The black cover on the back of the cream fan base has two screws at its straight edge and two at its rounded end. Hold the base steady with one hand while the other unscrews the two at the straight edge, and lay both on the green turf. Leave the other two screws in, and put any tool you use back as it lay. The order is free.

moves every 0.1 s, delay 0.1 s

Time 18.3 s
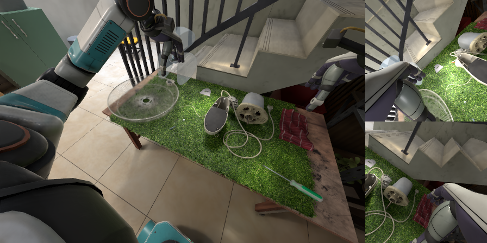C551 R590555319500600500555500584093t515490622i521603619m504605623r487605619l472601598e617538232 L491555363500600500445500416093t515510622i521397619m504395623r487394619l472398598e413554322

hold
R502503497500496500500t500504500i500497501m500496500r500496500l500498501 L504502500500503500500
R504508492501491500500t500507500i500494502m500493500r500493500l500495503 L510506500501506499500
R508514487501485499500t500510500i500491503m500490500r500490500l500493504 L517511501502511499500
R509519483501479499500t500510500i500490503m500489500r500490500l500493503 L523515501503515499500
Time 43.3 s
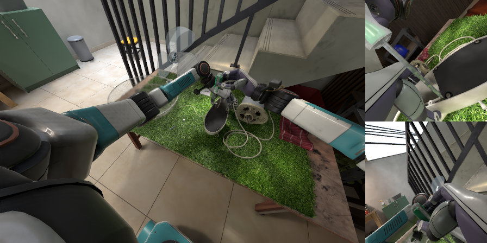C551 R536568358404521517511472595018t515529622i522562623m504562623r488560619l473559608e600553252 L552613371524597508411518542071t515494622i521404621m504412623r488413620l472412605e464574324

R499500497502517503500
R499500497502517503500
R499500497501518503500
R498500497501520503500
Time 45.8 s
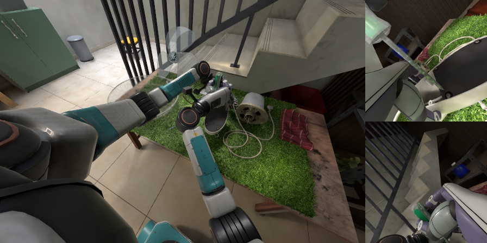C551 R535567357515498599597481485018t515529622i521562623m504562623r488559619l473559608e531600243 L552613371524597508411518542071t515494622i521404621m504412623r488413620l472412605e464574324

R503499499498481498500m500495498r500496499e551502492
R503499500498479497500e559497493
R504500500498478497500t502524491
R504499500498478498500i500488497e547493490
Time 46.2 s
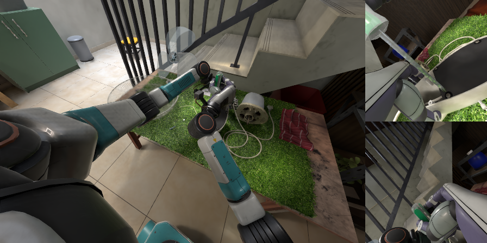C551 R535567357485501599596478515018t515529622i520562623m504562623r487559619l473559608e557600239 L552613371524597508411518542071t515494622i521404621m504412623r488413620l472412605e464574324

R503498500498478498500e546489491
R503499501497478497500
R503499501497478497500
R503499502498478498500
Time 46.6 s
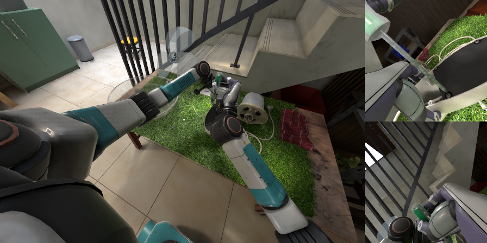C551 R536567357454506588585476546018t515529622i521562623m504562623r487559619l473559608e576594236 L552613371524597508411518542071t515494622i521404621m504412623r488413620l472412605e464575324

R503499502498478498500
R503499503498478497500
R503499503498478497500
R503500504498479498500
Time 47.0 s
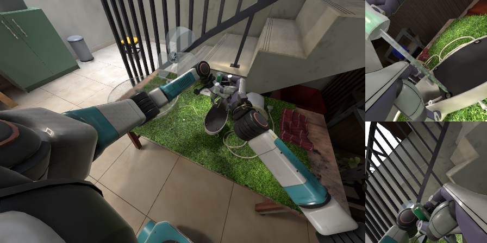C551 R536567358428510568564475572018t515529622i521562623m504562623r487559619l473559608e592582237 L552613371524597508411518542071t515494622i521404621m504412623r488413620l472412605e464575324

R503499503498483498500
R502499502498487498500
hold
hold
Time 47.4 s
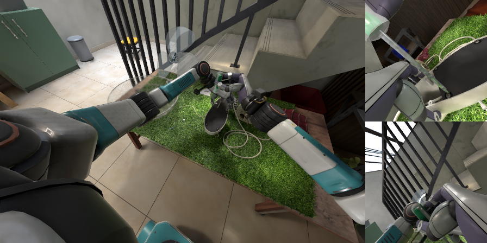C551 R536567358415513550546475585018t515529622i521562623m504562623r487559619l473559608e598573239 L552613371524597508411518542071t515494622i521404621m504412623r488413620l472412605e464575324

hold
R500499500500500499500
hold
hold
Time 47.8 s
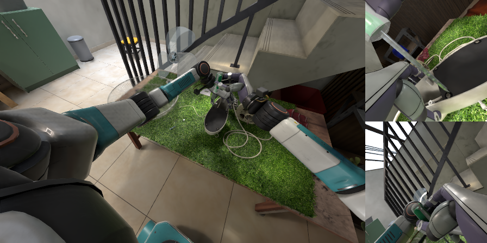C551 R536567358414514549545475586018t515529622i521562623m504562623r487559619l473559608e599571240 L552613371524597508411518542071t515494622i521404621m504412623r488413620l472412605e464574324

R500500500t502526489i500486496m500494498r501496498
R500500500501499500500t502528488i500485496r501495498
Rm500493497
R500500499501500499500t502528488i499484495r501496498
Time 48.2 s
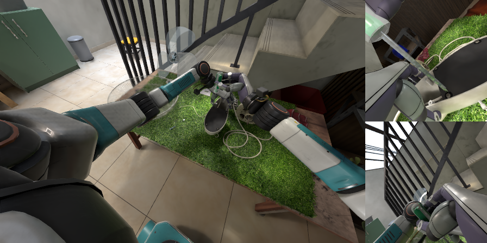C551 R536567358414514549544475586018t515529622i522563623m504562623r487559619l473559608e599572240 L552613371524597508411518542071t515494622i521404621m504412623r488413620l472412605e464574324

hold
R500500500501500499500
hold
Rr500497499
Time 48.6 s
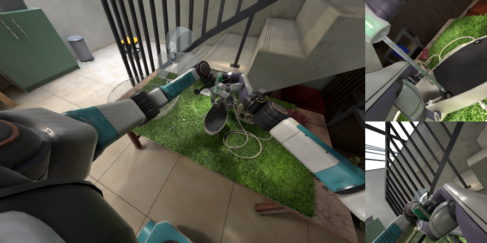C551 R536567358414515549544473586018t516530621i522563623m504562623r488559618l473559608e598572240 L552613371524597508411518542071t515494622i521404621m504412623r488413620l472412605e464574324

hold
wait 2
R500499499500500501500
R500500499
R500501499
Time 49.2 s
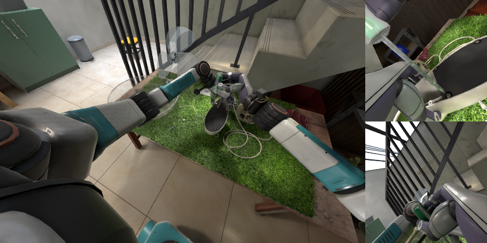C551 R536567358414514549544473586018t516530621i522563623m504562623r488560619l473559608e598572240 L552613371524597508411518542071t515494622i521404621m504412623r488413620l472412605e464574324

R500502500
hold
hold
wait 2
R500503500
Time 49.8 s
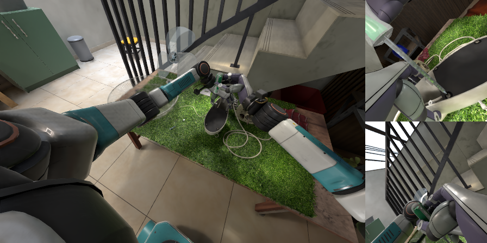C551 R536568358414514549544473586018t516530621i522563623m504562623r488560619l473559608e598573239 L552613371524597508411518542071t515494622i521404621m504412623r488413620l472412605e464575324

R500504501500499499500
R500504502499495498500
R500504502498491498500
R501503502498487498500
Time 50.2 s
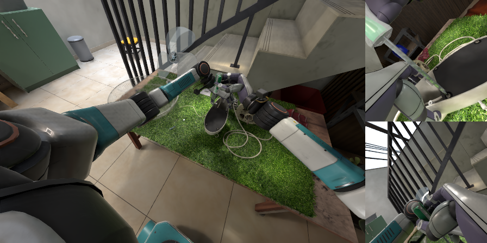C551 R536568359412515544539473588018t517530621i522563623m504562623r488560619l473559608e598572241 L552613371524597508411518542071t515494622i521404621m504412623r488413620l472412605e464575324

R502503503498485498500
R502503503498483497500
R501503503498483497500
R501503503498482496500
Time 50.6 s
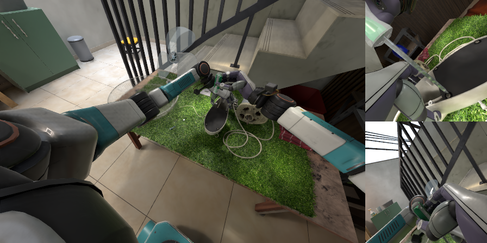C551 R536568359404519520514474595017t517530621i522563623m504562623r488559619l473559608e600559249 L552613371524597508411518542071t515494622i521404621m504412623r488413620l472412605e464575324

R500503503498482496500e487485524
R500503503498482497500
R499500502499483497500
R500499502499485497500t500527489i499482495m501492497
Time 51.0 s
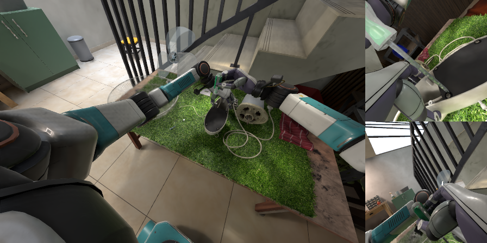C551 R536569359403524493487476596017t517530621i522563623m504562623r488559618l473559608e593553260 L552613371524597508411518542071t515494622i521404621m504412623r488413620l472412605e464575324

R500499502499488498500
R499499501499493499500
hold
hold
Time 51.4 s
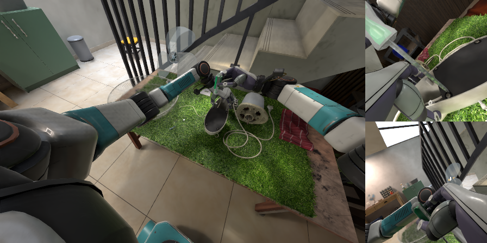C551 R536569359405525482476478594018t516530621i522563623m505562623r488559618l473559608e587550266 L552613371524597508411518542071t515494622i521404621m504412623r488413620l472412605e464574324

R500496499
R500492498501501500500
R500493498501505500500
R500497498501509501500
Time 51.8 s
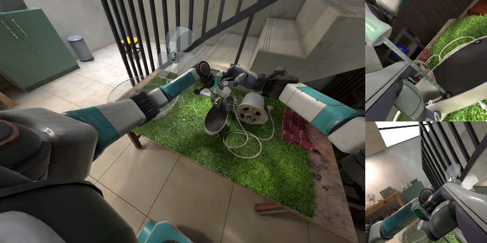C551 R536567359405526483477477595018t516530622i522563623m505562623r488560619l473559608e588550265 L552613371524597508411518542071t515494622i521404621m504412623r488413620l472412605e464574324

R501499497502513502500
R501500497502516503500
R501500497502518503500
R500500497502518503500
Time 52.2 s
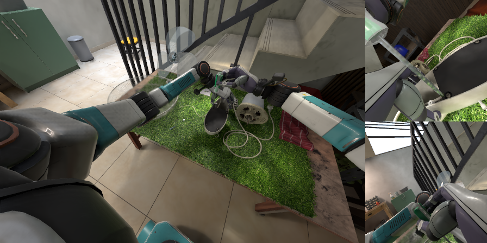C551 R536567359403523504498475597018t515530622i522563623m505562623r488560619l473559608e597553256 L552613371524597508411518542071t515494622i521404621m504412623r488413620l472412605e464574324

R500500496502518503500
R500500496502518503500
R500500497502518503500
R500500497502517503500
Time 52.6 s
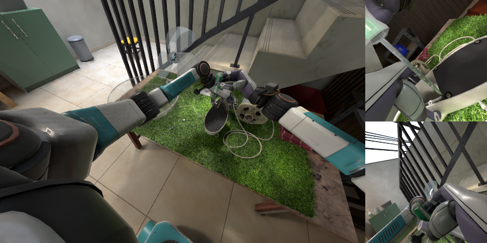C551 R536567358408518534528472592018t515530622i522563623m505562623r488560619l473559608e601564244 L552613371524597508411518542071t515494622i521404621m504412623r488413620l472412605e464574324

R500500498501514503500 Li499505501m501507499
R500500498501511502500t502528488i498483495r501497499
R499500499501506501500
hold
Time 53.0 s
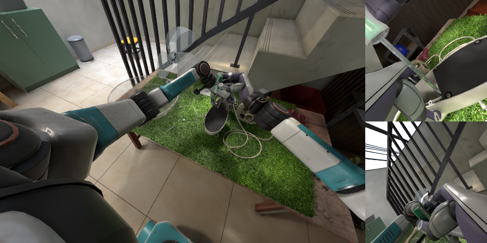C551 R537567358414515549544472586018t515530622i521563623m505562623r488560619l473559608e599572240 L552613371524597508411518542071t516494622i521404621m504412623r488413620l472412605e464574324

hold
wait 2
R499499500499500501500
hold
hold
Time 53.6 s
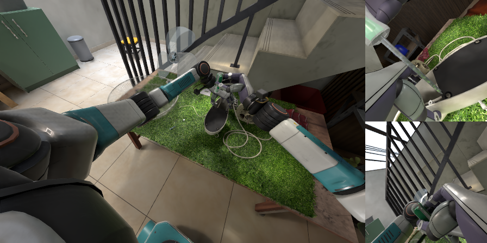C551 R536567358414514549544473585018t515530622i521563623m505562623r488560619l473559608e598573239 L552613371524597508411518542071t516494622i521404621m504412623r488413620l472412605e464574324

R500500499499500501500
hold
R500499500499500501500
R499499500t503528488r500498500
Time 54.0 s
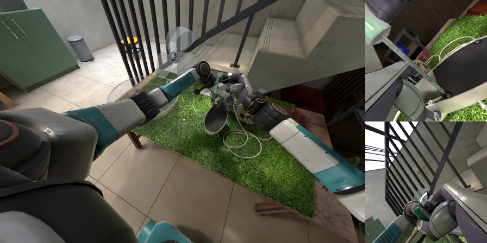C551 R536567358414514549545474586018t515530622i521563623m505562623r488560619l473559608e598572239 L552613371524597508411518542071t516494622i521404621m504412623r488413620l472412605e464574324

hold
hold
Rm499491496r500496499
hold
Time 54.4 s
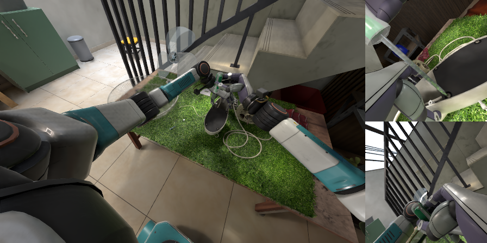C551 R536567358414513549545475586018t515530622i521563623m505562623r488560619l473559608e599572240 L552613371524597508411518542071t516494622i521404621m504412623r488413620l472412605e464574324

R500499499499500499500
R500500499499500498500
hold
R500500500
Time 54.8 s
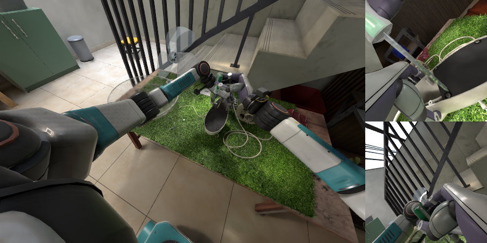C551 R536568358414515549544475586018t515530622i521563623m503562623r487559619l473559608e599571240 L552613371524597508411518542071t516494622i521404621m504412623r488413620l472412605e464574324

hold
R500500500
hold
R500501500
hold
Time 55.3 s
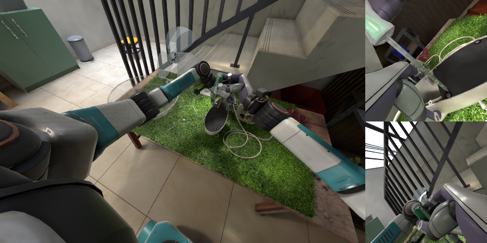C551 R536568358414515549544475586018t515530622i521563623m503562623r487559619l473559608e599571240 L552613371524597508411518542071t516494622i521404621m504412623r488413620l472412605e464574324

hold
hold
R499497499
R499495499
hold
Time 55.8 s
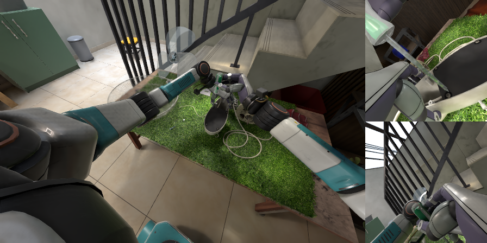C551 R536567358414515549544475586018t515530622i521563623m503562623r487559619l473559608e600571240 L552613371524597508411518542071t516494622i521404621m504412623r488413620l472412605e464574324

Lt500485500i501505501m499507500
R501500499501500500500
R501500500502500500500
R500501500502500500500
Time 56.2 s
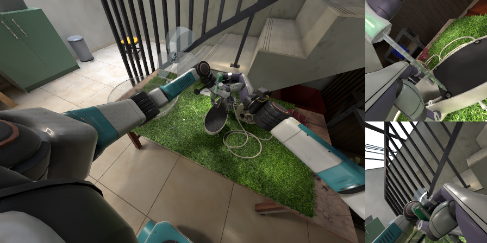C551 R536567358414515549544474586018t515530622i521563623m503562623r487559619l473559608e599572240 L552613371524597508411518542071t515494623i522405621m504412623r488413620l472412605e464574324

R500500500
hold
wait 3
R499499500
hold
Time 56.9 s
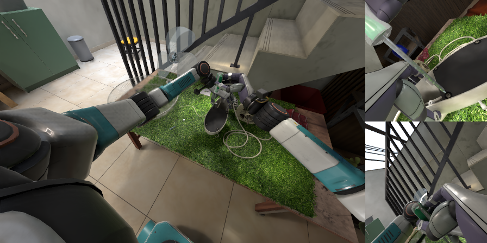C551 R537567358414514549544473586018t515530622i521563623m503562623r487559619l473559608e598572240 L552613371524597508411518542071t515494623i522404621m504412623r488413620l472412605e464574324

R499500500
R500501500
hold
R500501500
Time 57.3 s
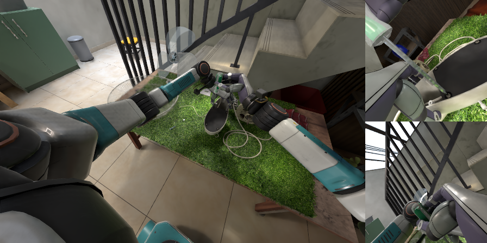C551 R536568358414514549544473586018t515530622i521563623m503562623r487559619l473559608e598573240 L552613371524597508411518542071t515494623i522404621m504412623r488413620l472412605e464574324

hold
R500501500
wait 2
R500501499500502501500
R500501499500506501500
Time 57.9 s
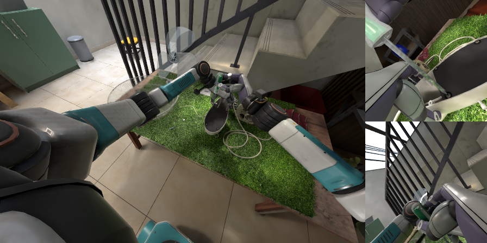C551 R536568358414514549545473585018t516530622i521563623m503562623r488559619l473559608e598573240 L552613371524597508411518542071t515494623i522404621m504412623r488413620l472412605e464574324

R499501498501510501500
R498501498501512502500
R498501498501514503500
R499501498501514502500e477526493
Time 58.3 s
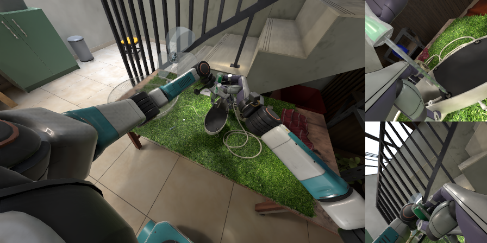C551 R536568358422511562557473577018t516530622i521563623m503562623r488559619l473559608e593580237 L552613371524597508411518542071t515494623i522404621m504412623r488413620l472412605e464575324

R498501498501514502500
R499501499501514502500
R498501499501514503500e470522496
R498501498501514503500
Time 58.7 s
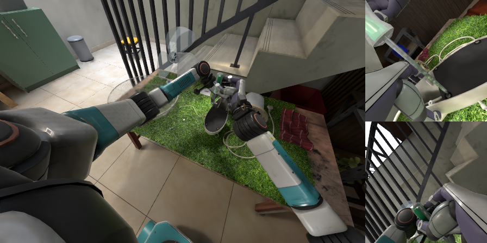C551 R536568358438508578574474562018t516530622i521563623m503562623r488559619l473559608e580593234 L552613371524597508411518542071t515494623i522405621m504412623r488413620l472412605e464574324

R498501498501514502500t501528488m501491496r500498499
R498501499501514502500
R498501499502514503500 Lt502485499i499504501
R498500499502514503500e466513501
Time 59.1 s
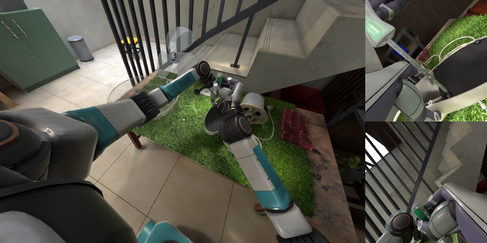C551 R536568358453505588585476547017t516530622i521563623m504562623r487559619l473559608e569599234 L552613371524597508411518542071t515494623i522404621m504412623r488413620l472412605e464574324

R499500499501512502500
R499500499501508501500
hold
R500499499500501500500
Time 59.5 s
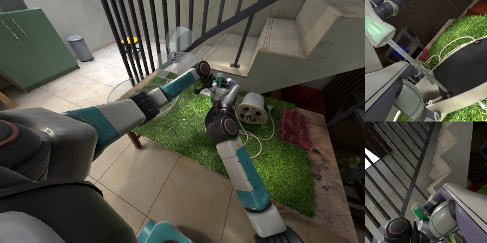C551 R536568357466503594591477533017t515530622i521563623m504562623r487559619l473559608e557603234 L552613371524597508411518542072t515494623i521403621m504411623r488413620l472412605e464574324

hold
hold
R499498500
R499497500
R499497500
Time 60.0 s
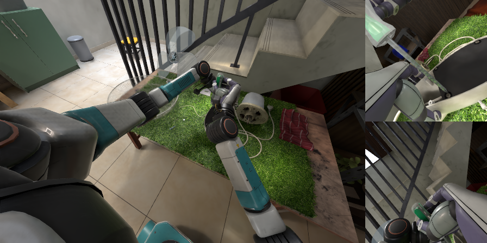C551 R536568357467503594592477533017t515530622i521563623m504562623r487560619l473559608e557603234 L552613371524597508411518542072t515494622i521403621m504411623r488413620l472412605e464574324

R499498501r500499500
hold
R500499501
hold
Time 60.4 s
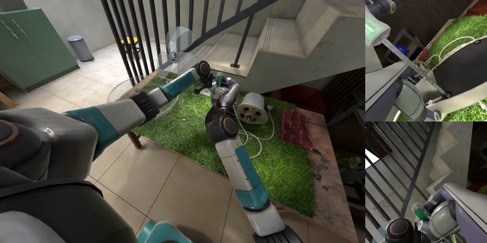C551 R536567358467503594592477533018t515530622i521563623m504562623r487560619l473559608e557603235 L552613371524597508411518542072t515494622i521403621m504411623r488413620l472412605e464574324

Rm501491496r501497499
Lt500485499i500506501m501507499
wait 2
R500499500500497500500
R500499500500493499500
